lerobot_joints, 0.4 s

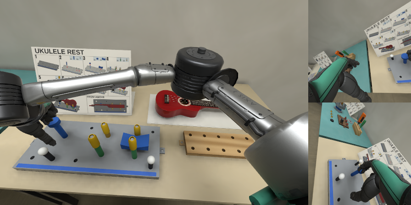R joints 97 3 -88 99 -127 81 -108, 430 179 154, 5 -3 -100, 90 44 3, 68, tips 15 5 125, 24 87 126, 6 88 126, -10 41 63, -22 40 57. L joints 5 90 35 109 89 -85 19, 448 419 325, 0 -1 -100, -100 0 0, 96, tips 15 12 123, 21 -106 124, 4 -106 125, -13 -107 122, -28 -104 102. Torso joints 238. Base. Head -20 36. Camera 139 -30 473, 68 -28 -68, -34 -94 4
{"right_j1.pos": 97.4, "right_j2.pos": 2.5, "right_j3.pos": -87.9, "right_j4.pos": 99.0, "right_j5.pos": -127.3, "right_j6.pos": 81.4, "right_j7.pos": -108.4, "right_grip.pos": 71, "right_thumb_x.pos": 14.9, "right_thumb_y.pos": 4.6, "right_thumb_z.pos": 124.5, "right_index_x.pos": 23.7, "right_index_y.pos": 87.4, "right_index_z.pos": 125.9, "right_middle_x.pos": 5.9, "right_middle_y.pos": 88.0, "right_middle_z.pos": 125.8, "right_ring_x.pos": -10.0, "right_ring_y.pos": 40.7, "right_ring_z.pos": 62.5, "right_little_x.pos": -22.1, "right_little_y.pos": 40.1, "right_little_z.pos": 57.1, "left_j1.pos": 4.5, "left_j2.pos": 90.0, "left_j3.pos": 35.2, "left_j4.pos": 108.8, "left_j5.pos": 88.8, "left_j6.pos": -85.4, "left_j7.pos": 19.0, "left_grip.pos": 100, "left_thumb_x.pos": 15.0, "left_thumb_y.pos": 12.0, "left_thumb_z.pos": 123.1, "left_index_x.pos": 21.1, "left_index_y.pos": -105.7, "left_index_z.pos": 124.2, "left_middle_x.pos": 4.0, "left_middle_y.pos": -106.2, "left_middle_z.pos": 125.3, "left_ring_x.pos": -12.5, "left_ring_y.pos": -106.9, "left_ring_z.pos": 121.5, "left_little_x.pos": -28.1, "left_little_y.pos": -104.4, "left_little_z.pos": 102.2, "t1.pos": 238.0, "forward.pos": 0.0, "left.pos": 0.0, "turn_left.pos": 0.0, "pan.pos": -19.9, "tilt.pos": 35.9}

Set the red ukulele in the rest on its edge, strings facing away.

{"right_j1.pos": 97.7, "right_j2.pos": 4.4, "right_j3.pos": -88.0, "right_j4.pos": 101.4, "right_j5.pos": -128.2, "right_j6.pos": 92.7, "right_j7.pos": -93.9, "right_grip.pos": 72, "right_thumb_x.pos": 14.8, "right_thumb_y.pos": 4.2, "right_thumb_z.pos": 124.5, "right_index_x.pos": 23.6, "right_index_y.pos": 87.9, "right_index_z.pos": 125.9, "right_middle_x.pos": 5.9, "right_middle_y.pos": 88.7, "right_middle_z.pos": 125.8, "right_ring_x.pos": -9.9, "right_ring_y.pos": 40.6, "right_ring_z.pos": 65.4, "right_little_x.pos": -21.6, "right_little_y.pos": 39.8, "right_little_z.pos": 58.1, "left_j1.pos": 4.6, "left_j2.pos": 90.0, "left_j3.pos": 35.2, "left_j4.pos": 108.8, "left_j5.pos": 88.8, "left_j6.pos": -85.4, "left_j7.pos": 19.0, "left_grip.pos": 100, "left_thumb_x.pos": 15.0, "left_thumb_y.pos": 12.0, "left_thumb_z.pos": 123.1, "left_index_x.pos": 21.1, "left_index_y.pos": -105.6, "left_index_z.pos": 124.2, "left_middle_x.pos": 4.0, "left_middle_y.pos": -106.2, "left_middle_z.pos": 125.3, "left_ring_x.pos": -12.6, "left_ring_y.pos": -106.9, "left_ring_z.pos": 121.5, "left_little_x.pos": -28.1, "left_little_y.pos": -104.4, "left_little_z.pos": 102.2, "t1.pos": 237.8, "forward.pos": 0.0, "left.pos": 0.0, "turn_left.pos": 0.0, "pan.pos": -19.9, "tilt.pos": 35.9}
